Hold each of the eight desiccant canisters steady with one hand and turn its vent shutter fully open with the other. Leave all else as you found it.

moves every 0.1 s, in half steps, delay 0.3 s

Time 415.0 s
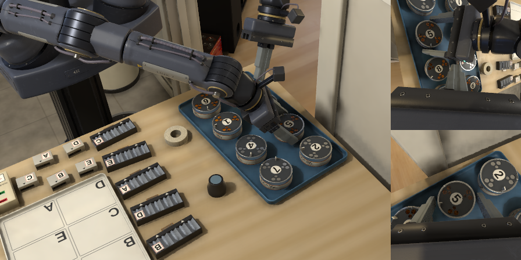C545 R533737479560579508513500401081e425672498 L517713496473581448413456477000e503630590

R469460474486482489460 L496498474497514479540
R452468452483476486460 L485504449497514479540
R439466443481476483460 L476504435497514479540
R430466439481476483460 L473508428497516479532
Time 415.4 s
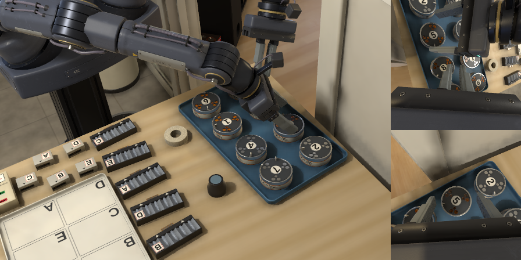C545 R532727478561579507515497401077e422664496 L519713498477583449408465484021e502629592

R426468438481476483460 L474514426495514478500
R432478439481476485500 L474528426495514478500
R441486445481474485500 L476540427497514479500
R462496459483476486500 L481552430496512481500
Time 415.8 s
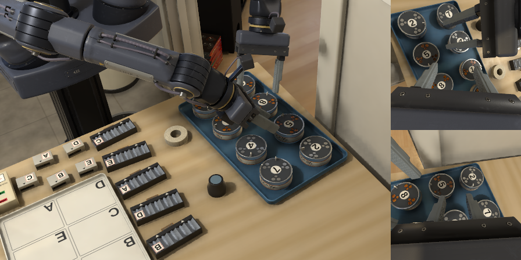C545 R520720466569572508531481407033e406657483 L515714484485585449402480496078e500630581

R480504471485480486500 L486558437496512483500
R494504488490488491500 L492538465498508489500
R497498495 L496512491499502496500
hold
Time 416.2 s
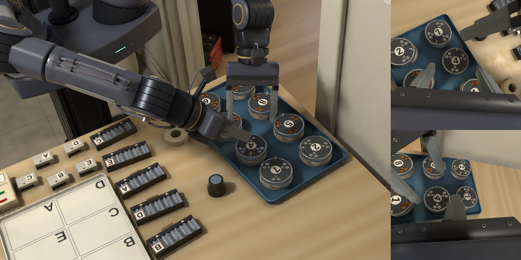C545 R508717454575565512544464418000e392660473 L510723468493585448400495507081e497637566

R500498502500500500500
L500498502
hold
hold
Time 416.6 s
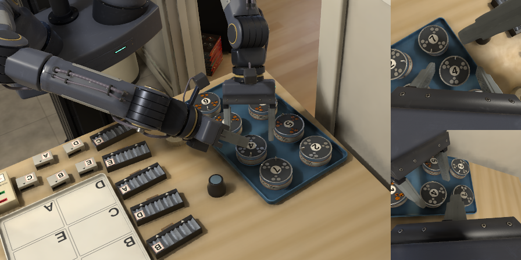C545 R507718452577563513547458422000e390662471 L509728463495585447401500510081e496641561

R499498504 L502498502
R501498504
L500498502
hold
hold
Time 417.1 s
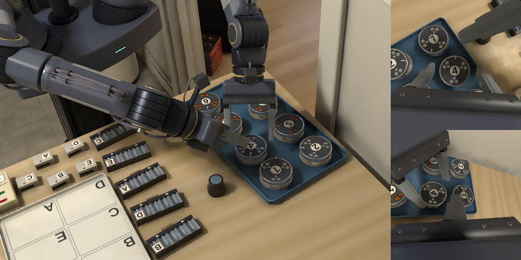C545 R507718452577563513547458422000e390663471 L510728463495585447401500510081e497641562

R494500507 L498526502
R490504510 L498552502500498500480
R485516511 L500546502
R482528514500498500500 L500520502
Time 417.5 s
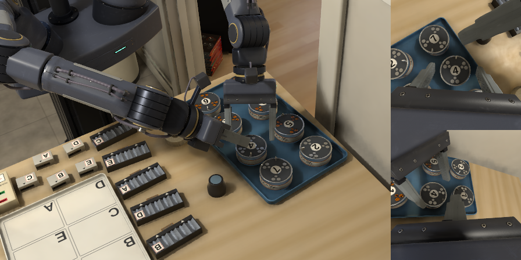C545 R507718452577563513547458422000e390663471 L510729463495585447401500510081e497641562

R482532514 L500506502
R491532512
R510534510
R526532510
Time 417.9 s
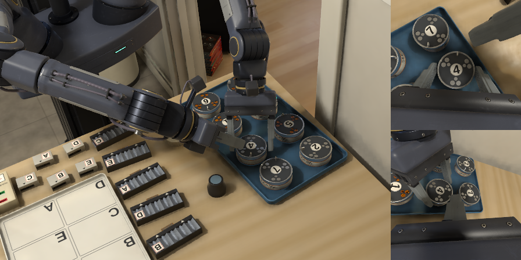C545 R505722454577563513548458423000e388663470 L510737463495585447400500509075e498645559

R525520506
R516508504 L498500502500500500490
R516502502500494500500
R523498499500488500500
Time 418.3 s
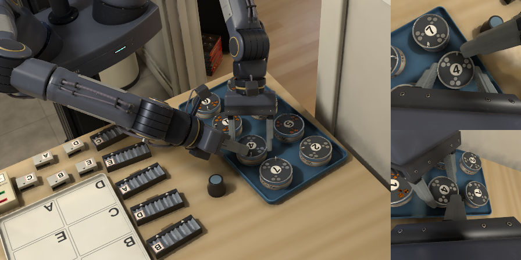C545 R507730457577563514548459423000e390668470 L510737463495585447400500509069e498645559

R526498504500480500500
R524498510500476500500
R523498518500476500500
R519500523500480500500
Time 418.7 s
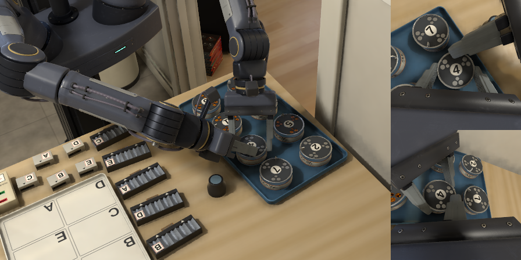C545 R512730457575563519553459426000e395672472 L510737463495585447400500509069e498645559

R512500517500488500500
R506500510
R496496501
R485492494 L496500501500502500512
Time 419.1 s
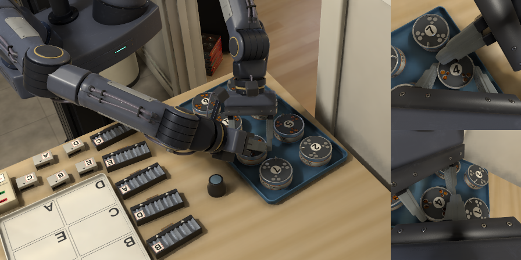C545 R516730460571563531565459436000e406680478 L510737463495585447400500509069e498645559

R473480485
R465470484
R474478490
hold
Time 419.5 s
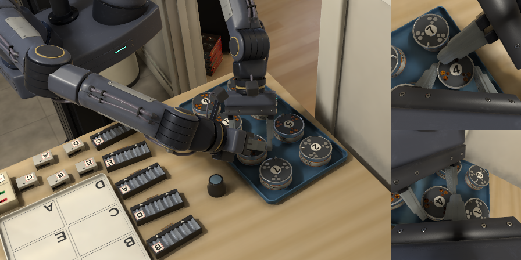C545 R516730459571563532565459436000e406680479 L510737463495585447400500509069e498645560

R498498502
hold
hold
hold
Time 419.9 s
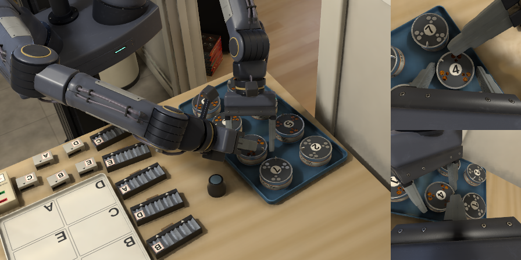C545 R511726457571563532565459436000e401676475 L510737463495585447400500510081e498645559

hold
hold
R496498501
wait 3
R482488496 L498462502
R463478490500500502500 L500432498498500500500
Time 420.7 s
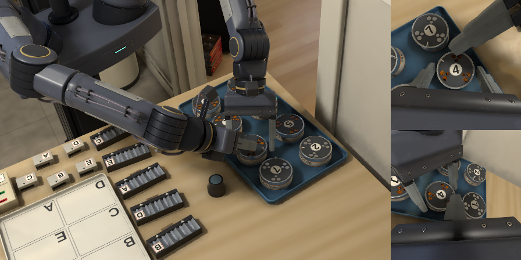C545 R511726457571563532565459436000e401676475 L510737463495585447400500510081e498645560

R447472482501500504500e459478480 L508440481494498501500
R439476478501500506500e455482479 L521472464489498502500
R437484477501500506500 L533492444485498501500
R437490479501498506500 L542496432484496500500
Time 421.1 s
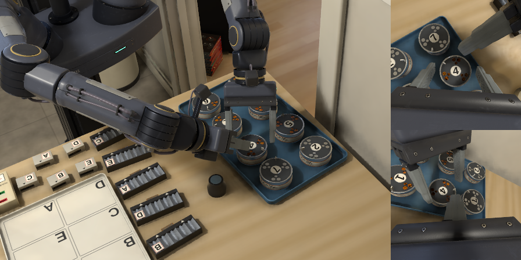C545 R506723455570564531565460436000e397673473 L510728463495584446400500509081e497641561

R444496483503498505500 L539502437483496502500
R454500485503500505500 L532510450485496503500
R475500492 L518508473
R492498500500498502500 L506500491496500499500
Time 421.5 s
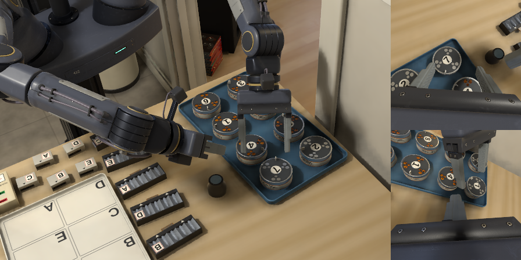C545 R493720449567567532567463436000e386669468 L518726450496578438400500507081e498650557

hold
hold
hold
hold
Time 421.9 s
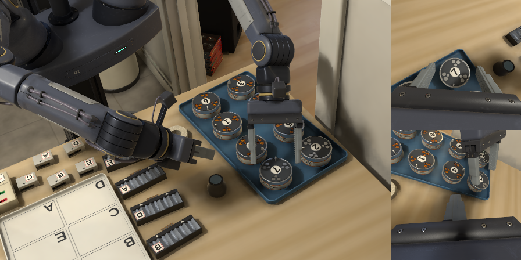C545 R488720448566568533568465436000e382668467 L522728444495575434400500506081e499658554

R498498502 L496498501
hold
hold
hold
L500528502
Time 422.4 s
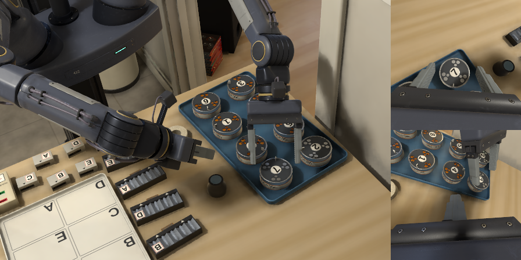C545 R488721448566568533569465436000e382668467 L521728444496575434400500506081e499658554

L499554504
L499550504
L500522502498498498500
L500506502
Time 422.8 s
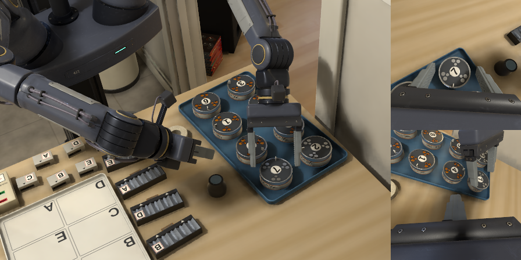C545 R488720448566568533568465436000e382668467 L521732444495575434400500506081e499659553

L500500502500500500500
hold
L500498502500500500480
hold
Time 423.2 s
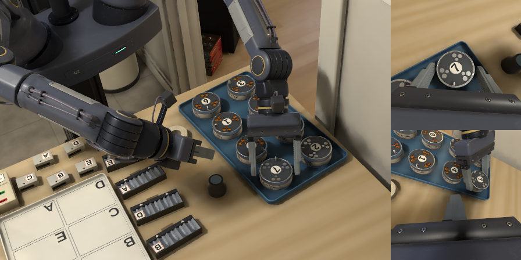C545 R488720448566568533569465436000e382668467 L521737444497574433400501506081e500663553

hold
hold
hold
hold
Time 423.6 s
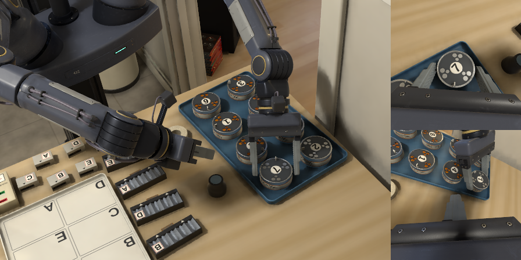C545 R488720448566568533569465436000e382668467 L522737445496575433400500506071e500664553

R499496504 L498494502
R505486507500500502500 L498476502
R511476513501500506500 L497456503
R518468521500500508500 L495444505500508500500
R523468526500500508500 L486444507500516500500
R525472526502500509500 L467458517500524500500
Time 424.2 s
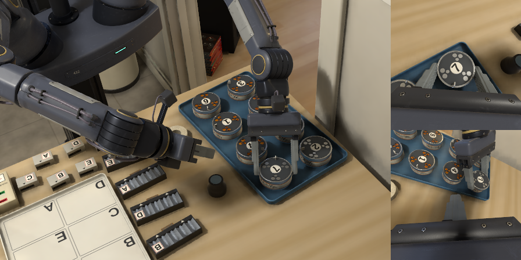C545 R489720448565568533569465436000e383667467 L521736444496575433400500506069e500662553

R523478524502500509500 L444478528500528500500
R523482524502500509500 L426488536500530500500
R523486526500500508500 L416496542500530500500
R519492523501498506500 L423502540500530502500
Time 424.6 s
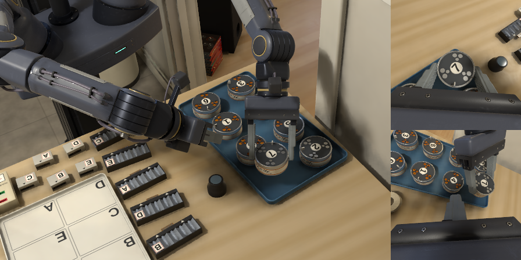C545 R494713453560572534571471436000e389662471 L518725446489575435401500517069e500657556

R514496518501498506500 L439504531500528502500
R508498510501500504500 L465502517500516500500
hold
L495498503
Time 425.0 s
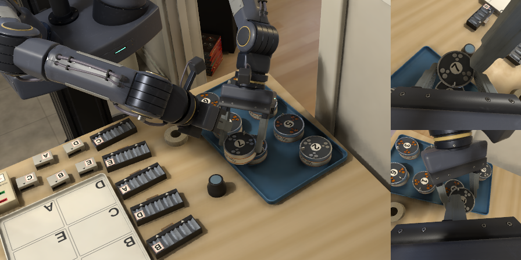C545 R499710458556575535573476436000e397661475 L502724454475575438408501538069e503652563

hold
hold
hold
hold
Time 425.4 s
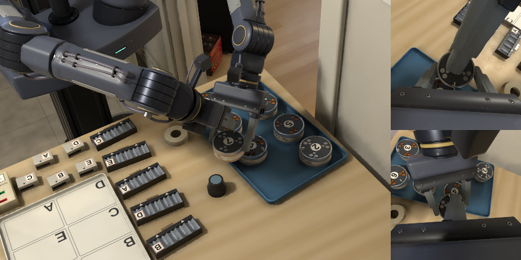C545 R500710459554576535573477436000e399662476 L497725456471575440410500545069e504652564

R515526516
R531550528
R528542523
R510518510500500500500
R491502510500496500500
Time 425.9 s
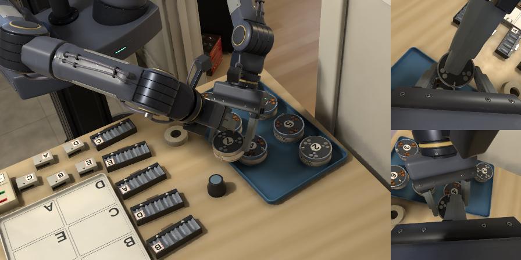C545 R501712460554576535573477436000e400663477 L497725456471575440410500544069e504652564

R480500514500490500500
R475498511500486500500
R472498508500482500500
R469498501500482500500
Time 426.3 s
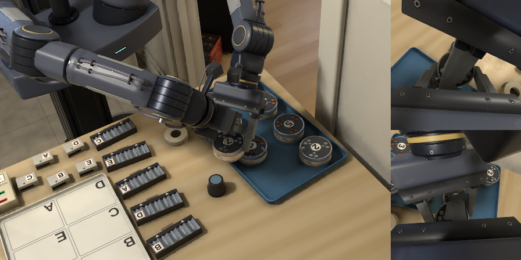C545 R505719463553576536574478437000e403666478 L497725456471575440410500544069e504652564

R470498497500484500500
R478498497500490500500
R488498497 L500496502
R498496502
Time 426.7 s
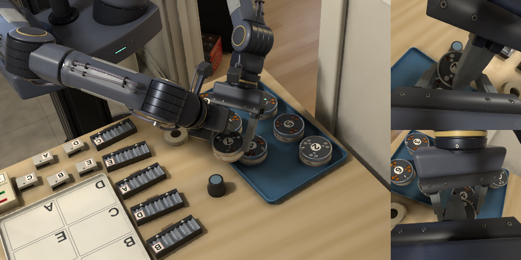C545 R499718464549576542581478446000e401666476 L497725456471575440410500544069e504652564

R498490500
R485466486
R469446474
R475460482
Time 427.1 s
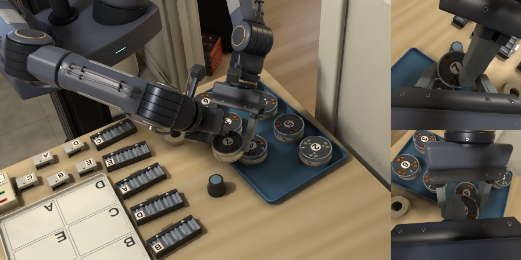C545 R497718464547576545584478450000e401667476 L497725456471575440410500544069e504652564

R489484495
hold
hold
L521496490500488500500
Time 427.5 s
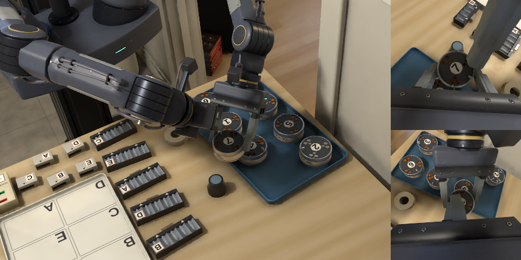C545 R493710460547576544584477450000e399663476 L497725456471575440410500544069e504652564

L549494476500476500500
L569494467500470500500
L581496461498468500500
L576500462498468500500
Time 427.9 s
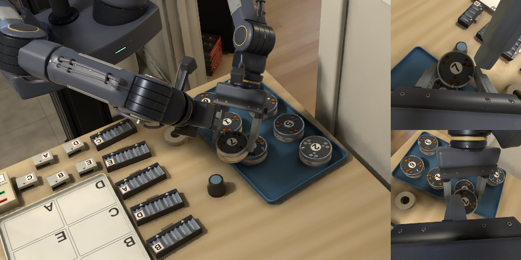C545 R493710460547576545584478450000e399663476 L501724455474575439408500539069e504652563

L562504469500468500500
R498498502 L537512482500476498500
L516526493498484498500
L506546499
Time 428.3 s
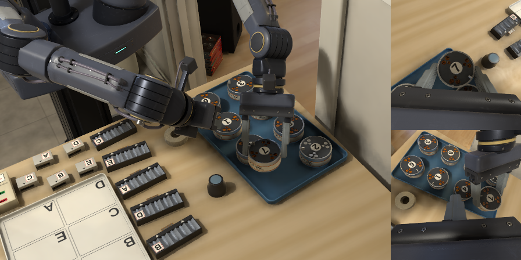C545 R493710460547576545584478450000e399663476 L518725446489574434401500516069e501656557

L502558502500498500500
L500542502
L497520503500500500512
L497504503
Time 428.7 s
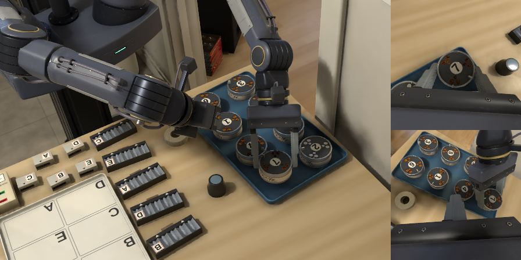C545 R493710460547576545584478450000e399663476 L521733445496574433400500506069e499659553

L498500502
hold
hold
hold
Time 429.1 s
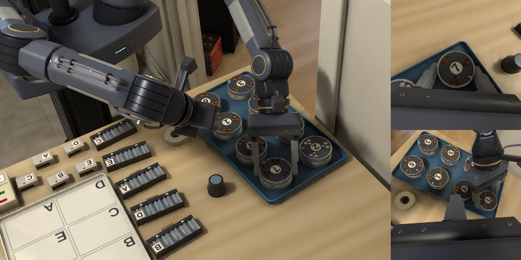C545 R493710460547576545584478450000e399663476 L521737445496574433400500506069e500663553

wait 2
L498462502
L499432504500498500500
L505446507502486500500
L514478509504474501500e486472497
L522492511504468501500e483476492
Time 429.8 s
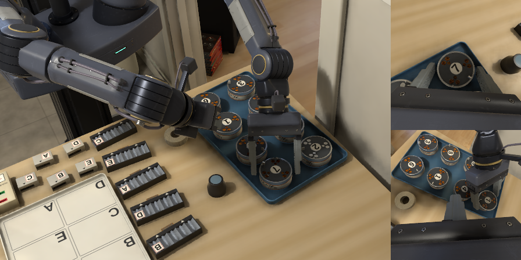C545 R493710460547576545584478450000e399663476 L521735444496574433400500506081e499662553

L527492516502466500500e476470488
L527492518502466500500
L528494519503464503500
L528494519503464503500
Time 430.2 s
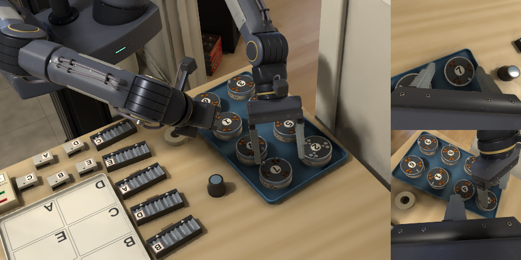C545 R493710460547576545584478450000e399663476 L524728446505576435400500492081e497653553

L528496521504464501500
L526498520504466501500
L528498519504464501500
L528500519504464501500
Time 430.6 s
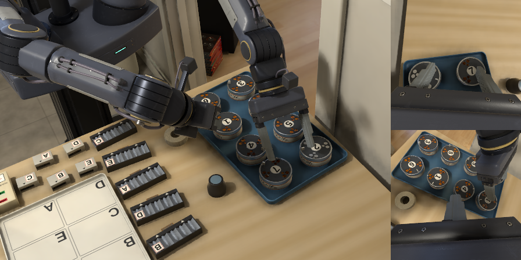C545 R493710460547576545584478450000e399663476 L531726450522577441407498463081e490646550

L526502520504466501500
L528504523504466501500
L526504520504466501500
L522504519504466501500
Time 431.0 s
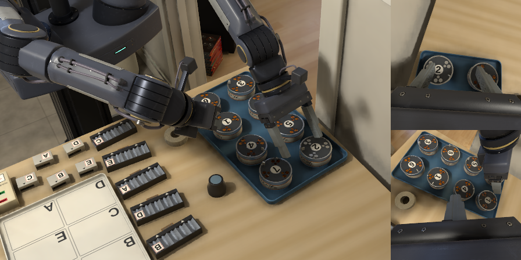C545 R493710460547576545584478450000e399663476 L538726454536579451420499440081e482645544

L517504516502470500500
L508502510500482500500
L501498504500494500500
hold
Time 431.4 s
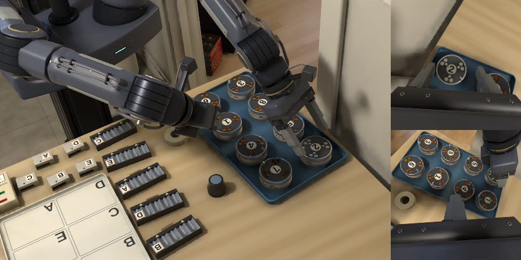C545 R493710460547576545584478450000e399663476 L544728458546581464439500421081e476648539

hold
hold
hold
L498528502
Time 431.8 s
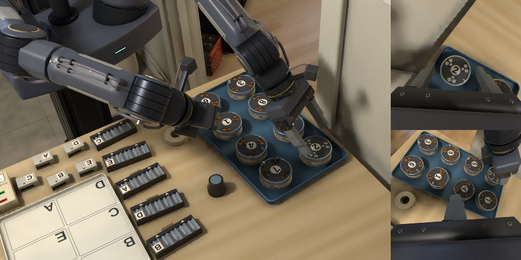C545 R493710460547576545584478450000e399663476 L545728459549581468446500416081e475649538

L498552502500502500500
L500544502
L500522500
L498508502
hold
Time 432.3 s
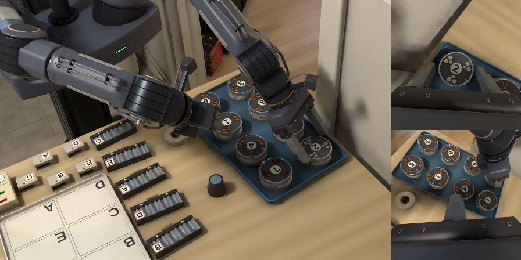C545 R493710460547576545584478450000e399663476 L545735459549581468445500416081e475652537

hold
L500496502500500500480
hold
hold
L498498502
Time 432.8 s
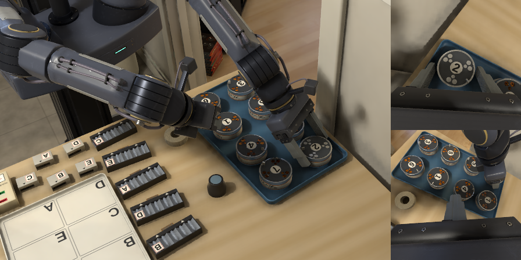C545 R493710460547576545584478450000e399663476 L545737459549581468445500417081e476654536

hold
hold
R497498503 L498494502
R494496507502498502500 L498476502
R490496510503496503500 L498456502
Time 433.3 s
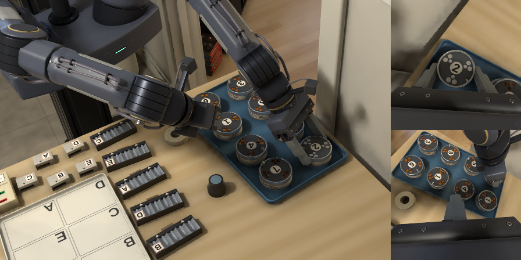C545 R493710460547576545584478450000e399663476 L545737459549581468445500417069e476654536

R485496513503496505500 L495446503500508500500
R480494514503494505500 L489444502500518500500
R480492514505494505500 L474460504500526500500
R482494514505496505500 L455480508500532500500
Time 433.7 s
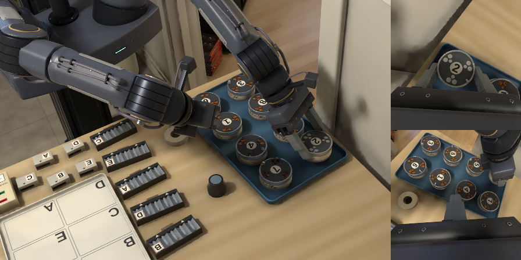C545 R492710461545576547585480451000e399663476 L545731459548581467444500417069e475651537

R484496515505496505500 L438490510500534500500
R482496516505494505500 L427492512500534500500
R482496516505494505500 L423496513500534500500
R480498516503494505500 L423498515500534500500
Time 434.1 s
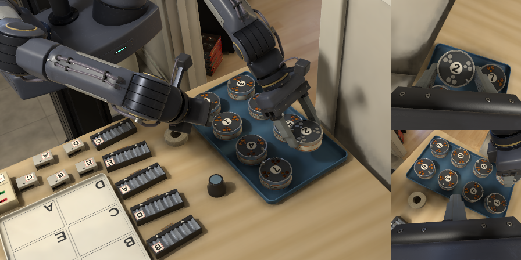C545 R488709463540576551587485454000e398662475 L538724460541581458428500431069e477641543

R480498514503496505500 L425498515500534500500
R482498514505496505500 L425496515500534500500
R482500516505494505500 L425496514500534502500
R482502516505494505500 L425498515500534502500
